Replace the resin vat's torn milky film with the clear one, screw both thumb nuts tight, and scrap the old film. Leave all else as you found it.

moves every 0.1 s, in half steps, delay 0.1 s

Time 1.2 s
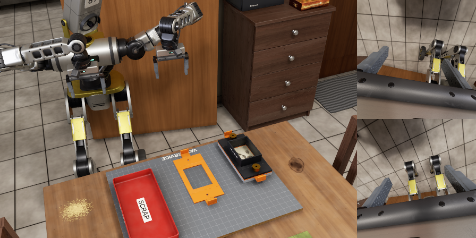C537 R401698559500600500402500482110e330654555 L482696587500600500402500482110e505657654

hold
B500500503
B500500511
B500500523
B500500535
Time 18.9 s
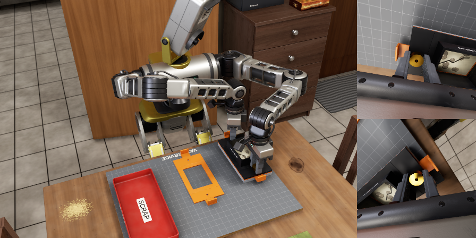C537 R539731524500600500501500600027e473659502 L555731482500600500458500591026e595682541

R500500500500390500500 L500500502500390500500
R500500500500388500500 L500500502500390500500
R500500500500388500500 L500500502500390500500
R500500500500390500500 L500500502500388500500e500496500
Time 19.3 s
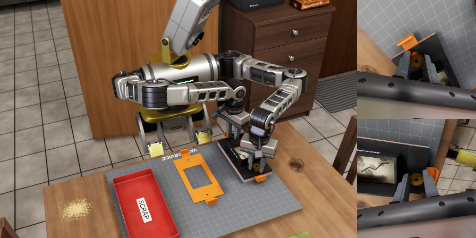C537 R539731524500600500427500569027e473664499 L555731482500600500405500532026e595681541

R500500500500390500500 L500500502500388500500
R500500500500390500500 L500500502500390500500
R500500500500390500500 L500500502500390500500e500490502
R500500500500390500500e498512496 L500500502500390500500
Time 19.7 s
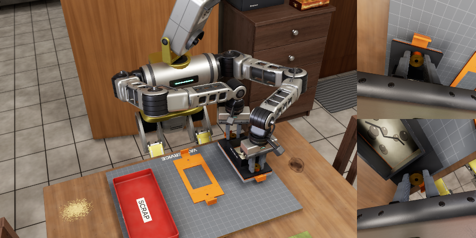C537 R539731524500600500400500495027e473669497 L555731482500600500412500453026e595681542

R500500500500388500500 L498500502500390500500
R500500500500388500500 L498500502500388500500
R500500500500390500500 L498500502500388502500
R500500500500398500500 L498500500500398502500e500490502
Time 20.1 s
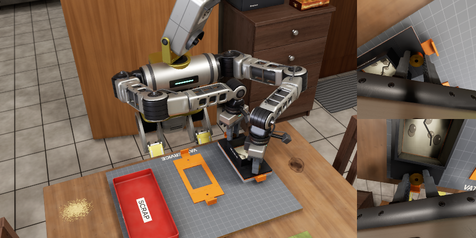C537 R539731524500600500436500423027e473672496 L555731482500600500474500403026e595679542

R500500500500434500500 L498500500500436500500
R500500500500474500500 L498500500500476500500
hold
hold
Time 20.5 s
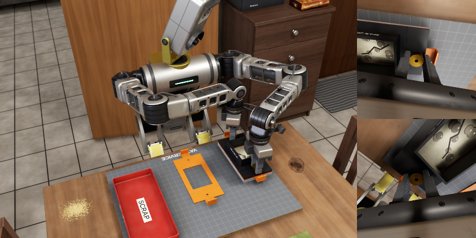C537 R540731524500600500480500402027e473674496 L555731482500600500523500403026e595678542

R500500500500500500510 L498500500500500500510
R500500500500500500509
hold
hold
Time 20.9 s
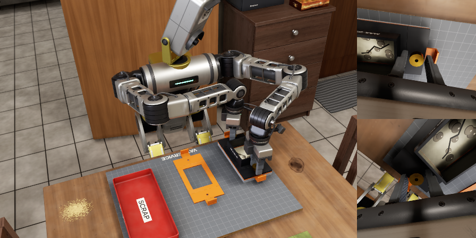C537 R539731524500600500480500402036e473674496 L555731482500600500523500403036e595678542

R500500500500508500500 L502500500500508500500
R500500500500546500500 L502500500500546500500
R500500500500586500500 L500500500500586500500
R500500500500606500500 L500500500500606500500
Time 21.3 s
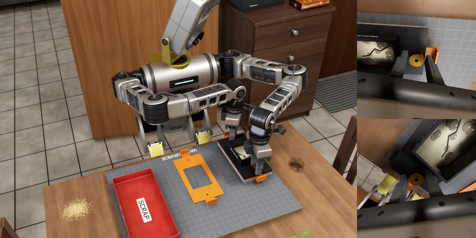C537 R540731524500600500467500406036e473674496 L555731482500600500510500400036e595678542

R500500502500610500500e499478506 L500500500500610500500
R500500500500612500500 L500500500500610500500
R500500500500612500500 L500498500500610500500e500500500
R500500500500610500500 L500500500500612500500
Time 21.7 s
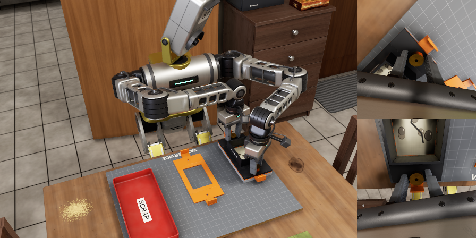C537 R539731525500600500409500458036e473670497 L555731482500600500436500423036e595680542

R500500500500610500500 L500500500500612500500
R500500500500610500500 L500502500500610500500
R500500500500610500500 L500500500500610500500e498500498
R500500500500610498500 L500500500500610500500
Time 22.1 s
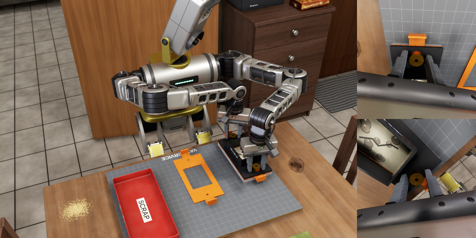C537 R539731524500600500407500537036e473666498 L555731482500600500400500494036e595682541

R500500500500612498500e499470512 L500498500500610500500
R500500500500612500500 L500500500500612500500
R500500500500610500500 L500500500500612500500
R500500500500610500500 L500500500500610500500e500500500
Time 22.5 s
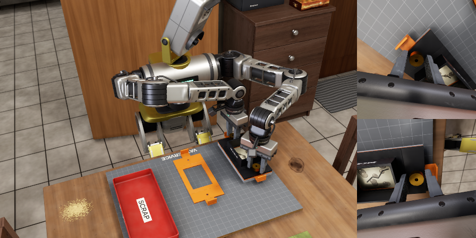C537 R539731524500600500464500593036e473661501 L555731482500600500428500569036e595682541

R500500500500610500500 L500500500500610498500
R500498500500610500500 L500500500500610500500
R500500500500610500500 L500502500500610500500
R500500500500610500500 L500500498500610500500e502502502
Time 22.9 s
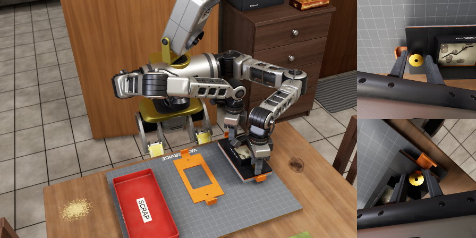C537 R539731524500600500543500590036e473655504 L555731482500600500501500600036e595683541

R500500500500610500500 L500498500500612500500
R500500500500610500500e505466531 L500500500500612500500
R500500500500610500500 L500502500500610500500e502502502
R500498500500610500500 L500500500500610500500
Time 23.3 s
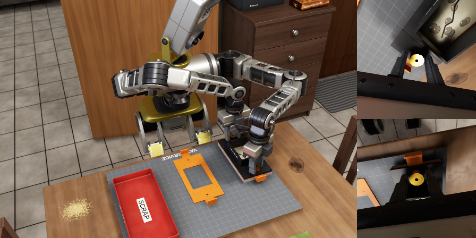C537 R539731524500600500595500531036e474649509 L555731482500600500574500568036e595684541

R500500500500610500500 L500498500500610500500
R500500500500610500500 L500500500500610500500e502500502
R500500500500604500500 L500500500500604500500
R500500500500566500500 L500500500500566500500
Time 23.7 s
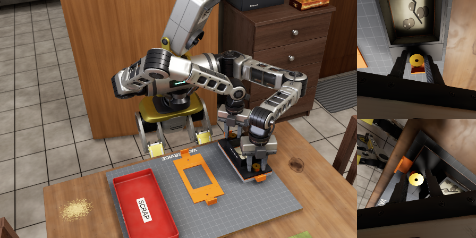C537 R540731524500600500588500452036e476642516 L555731482500600500600500493036e595684541

R500500500500524500500 L500502500500524500500
L500500500
R500500500500498500464 L500500500500500500464
R500500500
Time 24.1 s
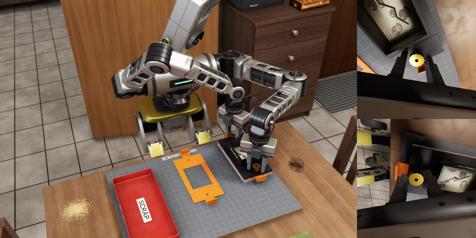C537 R540731524500600500570500428036e477640519 L555731482500600500593500464036e595684541

R500500500500500500500
hold
R500500500500492500500 L500500500500492500500
R500500500500454500500 L500500500500454502500
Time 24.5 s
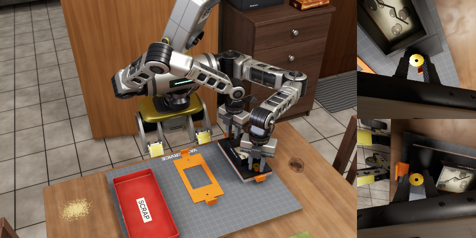C537 R539731525500600500570500428026e477641519 L555731482500600500593500464026e595684541

R500500500500414500500 L500500500500414500500e500498500
R500500500500394500500 L500500500500394500500
R500500500500390500500 L500500500500390500500e500490502
R500500500500390500500 L500500500500390500500
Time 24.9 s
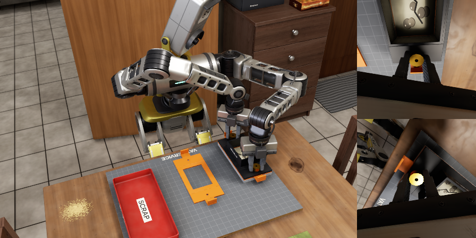C537 R539731524500600500596500473026e476644514 L555731482500600500599500516026e595684541

R500500500500390500500 L500500500500388500500
R500500500500390500500 L500500500500388500500
R500500500500390500500 L500500500500390500500
R500500500500390500500 L500500500500390500500e498492498
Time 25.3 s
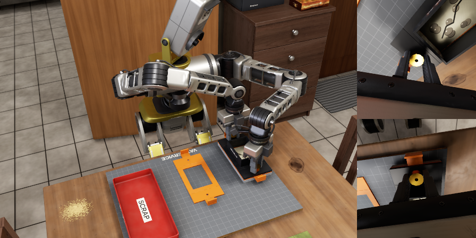C537 R539731524500600500586500552026e474651507 L555731482500600500556500583026e595683541

R500500500500390500500 L498500500500388500500
R500500500500390502500 L498500500500388500500
R500500500500388502500 L500500500500390500500
R500500500500388500500 L500500500500390500500e500490502
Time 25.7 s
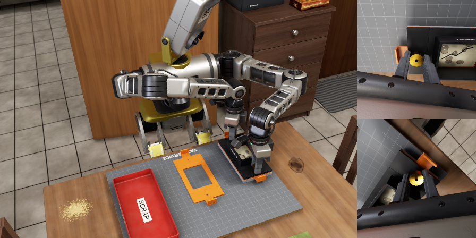C537 R539731524500600500521500598026e473657502 L555731482500600500477500597026e595682541

R500500500500390500500e495522488 L500500500500390500500
R500500500500390500500 L498500500500390500500
R500500500500390500500 L498500500500388500500
R500500500502390500500 L498500500500388500500
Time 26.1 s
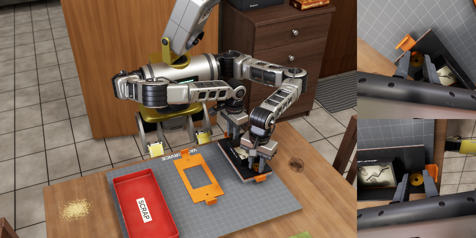C537 R539731524500600500443500582026e473663500 L555731482500600500414500551026e595681541

R500500500502390500500 L500500500500390500500
R500500500500388500500e501516494 L500500500500390500500
R500500500500388500500 L500500500500390500500
R500500500500390500500 L500500500500390500500e498488500
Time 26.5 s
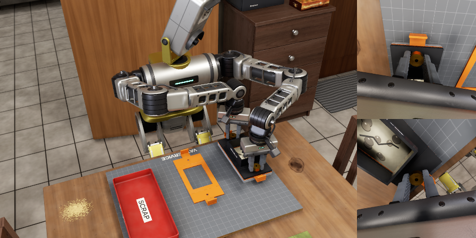C537 R539731524500600500401500515026e473668498 L555731482500600500404500472026e595681542

R500500500500390500500 L500500500500388500500
R500500500500390500500 L500500500500388500500
R500500500500388500500 L500500500500390500500
R500500500500388500500 L500500500500390500500e498494498
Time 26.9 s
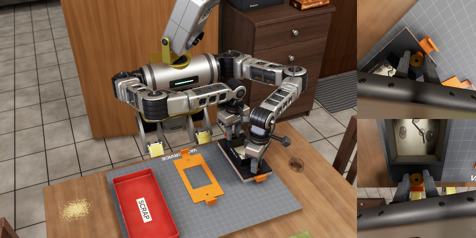C537 R539731524500600500421500438026e473672497 L555731482500600500455500411026e595679542

R500500500500396500500 L500500500500396500500
R500500500500436500500 L500500500500434500500
R500500500500476500500 L500500500500476500500
hold
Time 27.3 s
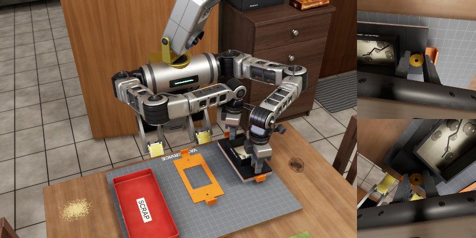C537 R539731524500600500478500402026e473675496 L555731482500600500521500402026e595679542

hold
R500500500500500500510 L500500500500500500510
hold
hold
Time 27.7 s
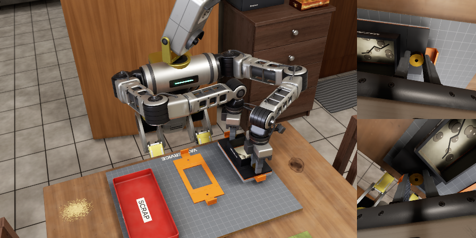C537 R539731524500600500480500402032e473675496 L555731482500600500523500403028e595679542

hold
R500500500500508500500 L500500500500508500500
R500500500500544500500 L500500500500542500500
R500500500500582500500 L500500500500580500500e500502500
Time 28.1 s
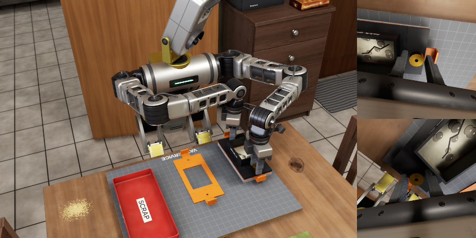C537 R539731524500600500478500402036e473675496 L555731482500600500521500402036e595679542

R500500500500600500500 L500500500500600500500
R500500500500604500500e499478506 L500500500500604500500
R500500500500604500500 L500500500500604500500
R500500500500604500500 L500500500500604500500e498500498
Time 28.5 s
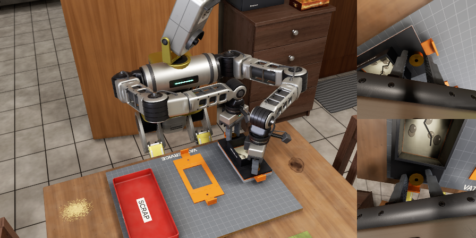C537 R539731524500600500422500437036e473672497 L555731482500600500456500410036e595680542

R500500500500604500500 L500500500500606500500
R500500500500604500500 L500500500500606500500
R500500500500604500500 L500500500500604498500
R500500500500604500500 L500500500500604498500e498502498
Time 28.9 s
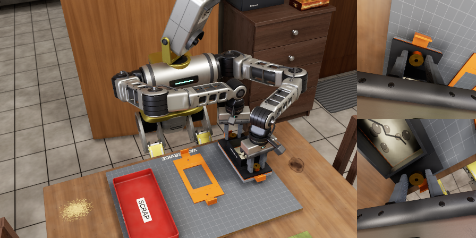C537 R539731524500600500400500509036e473668498 L555731482499600500406500467036e595681542

R500500500500604500500 L500500500500604500500
R500500500500604500500 L500500500500604500500
R500500500500604500500e499474512 L500502500500604500500e502500498
R500500500500604500500 L500500500500604500500
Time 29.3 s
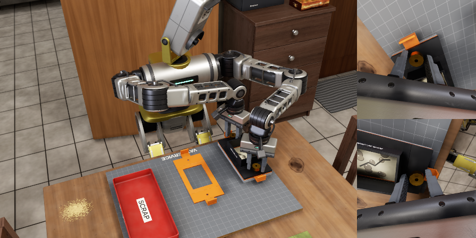C537 R540731524500600500435500576036e473664499 L555731482500600500409500541036e595682541

R500500500500604500500 L500500500500604500500
R500500500500604500500 L500500500500604500500
R500500500500604500500 L500500500500604500500e500500500
R500500500500604500500 L500500500500604500500
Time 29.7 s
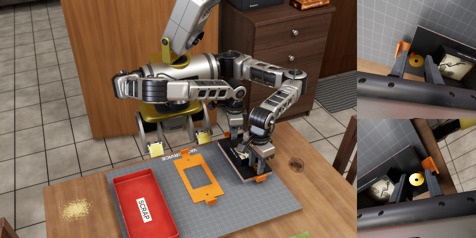C537 R539731524500600500506500600036e473659502 L555731482500600500463500593036e595683541

R500500500500604500500 L500500500500604500500
R500500500500604500500 L500502500500606500500
R500500500500604500500e506466525 L500500500500606500500e498498502
R500500500498604500500 L500500500500604500500
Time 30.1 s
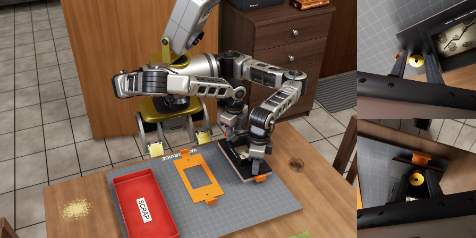C537 R540731524500600500574500568036e474654505 L555731482500600500539500592036e595684541

R500500500500604500500 L500498500498604500500
R500500500500604500500 L500500500500604500500
R500498500500604500500 L500500500500604500500
R500500500500598500500 L500500500500598500500e498498498
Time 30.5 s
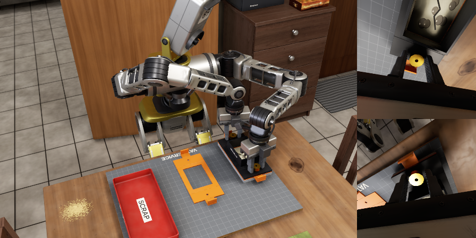C537 R539731524500600500600500497036e475647511 L555731482500600500592500539036e595684541

R500500500500562500500 L500500500500562500500
R500500500500522500500
hold
R500500500500500500464 L500500500500500500464
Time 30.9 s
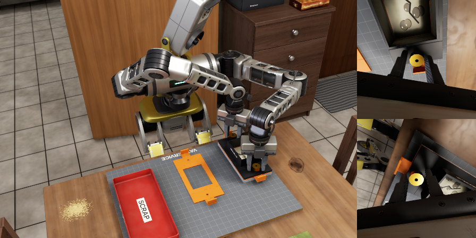C537 R540731524500600500588500452036e476643515 L555731482500600500600500494036e595684541

hold
hold
hold
R500500500500492500500 L500500500500492500500
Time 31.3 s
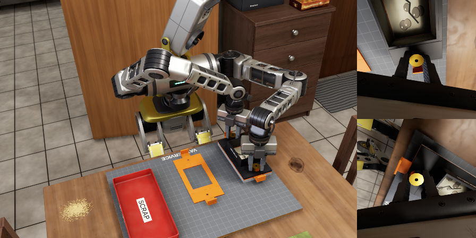C537 R539731524500600500588500452027e476643515 L555731482500600500600500493027e595684541

R500500500500456500500 L500500500500458500500
R500500500500418500500 L500500500500418500500
R500500500500400500500 L500500500500400500500e500496500
R500500500500396500500 L500500500500396500500
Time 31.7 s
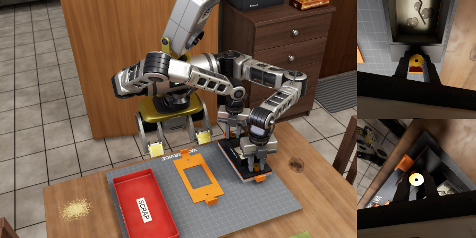C537 R539731524500600500598500481027e475646512 L555731482500600500597500524027e595684541

R500500500500396500500 L500500500500396500500
R500500500500396500500 L500500500500396500500e500492502
R500500500500396500500 L500500500500396500500
R500500500500396500500 L500500500500394500500
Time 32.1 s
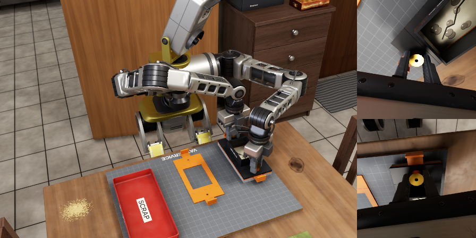C537 R540731524500600500584500555027e474652506 L555731482500600500554500584027e595683541

R500500500500396500500 L500500500500394500500
R500500500500396500500e499520486 L500500500500396500500
R500500500500396500500 L500500500500396500500
R500500500500396500500 L500500500500396500500
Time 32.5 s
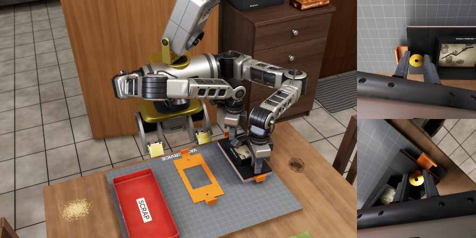C537 R540731524500600500522500597027e473658502 L555731482500600500479500598027e595683541

R500500500500396500500 L500500500500396500500e500490502
R500500500500396500500 L500500500500396500500
R500500500500396500500 L500500500500394500500
R500500500500396500500 L500500500500394500500
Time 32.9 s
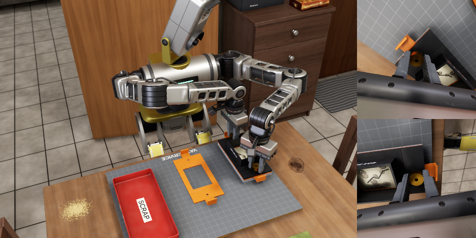C537 R540731525500600500448500586027e473663500 L555731482500600500417500556027e595681541

R500500500500396500500 L500500500500396500500
R500500500500396500500e501512494 L500500500500396500500e500492500
R500500500500394500500 L500500500500396500500
R500500500500394500500 L500500500500396500500
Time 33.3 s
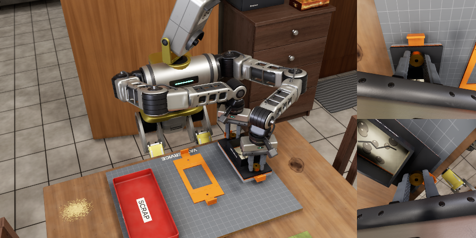C537 R540731525500600500403500526027e473668498 L555731482500600500402500482027e595681541

R500500500500396500500 L500500500500396500500
R500500500500396500500 L500500500500394500500e500492502
R500500500500396500500 L500500500500394500500
R500500500500396500500 L500502500500396500500
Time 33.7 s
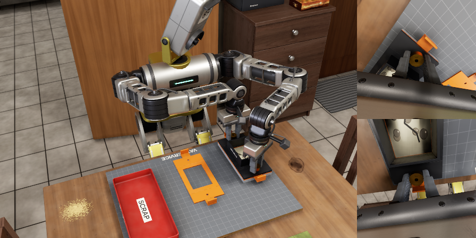C537 R539731525500600500413500451027e473672497 L555731482500600500442500419027e595680542

R500500500500396500500 L500502500500396500500
R500500500500402500500 L500500500500402500500e500490502
R500500500500438500500 L500502500500438500500
R500500500500476500500
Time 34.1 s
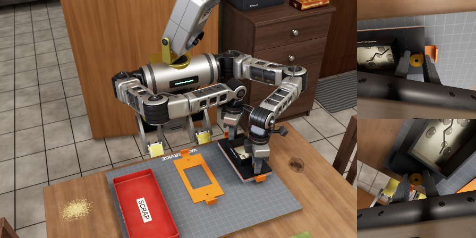C537 R539731525500600500470500405027e473675496 L555730482500600500513500401027e595679542

L500502500500496500500
hold
hold
R500500500500500500510 L500502500500502500510
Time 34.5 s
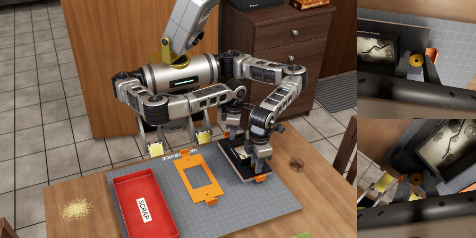C537 R539731525500600500480500402027e473675496 L555730482500600500524500403027e595678542

R500500500500500500509 L500502500500502500509
hold
hold
hold
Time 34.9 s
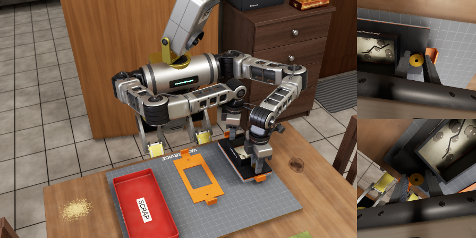C537 R539731525500600500480500402036e473675496 L555730482500600500523500403027e595678542

hold
R500500500500508500500 L500500500500508500500
R500500500500544500500 L500498500500542500500
R500500500500582500500e498486502 L500500500500582500500
